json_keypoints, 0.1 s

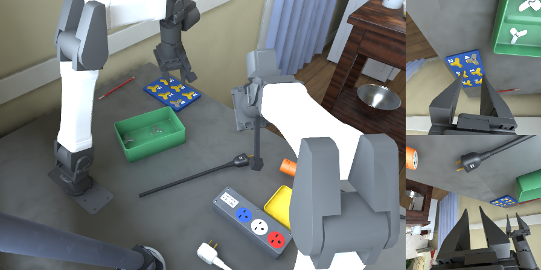R 401 10 130, 48 45 -75, -72 69 -6, 26. L 448 292 113, 15 17 -97, -84 54 -3, 40. Camera -92 -211 650, 56 41 -72, 61 -79 2
{"right": {"points": [343.6, -43.1, 220.6, 418.1, -5.5, 131.3, 384.7, 26.2, 128.8]}, "left": {"points": [430.0, 271.8, 230.4, 422.9, 308.5, 112.5, 473.0, 276.0, 114.5]}}

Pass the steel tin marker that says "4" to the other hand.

{"done": true}
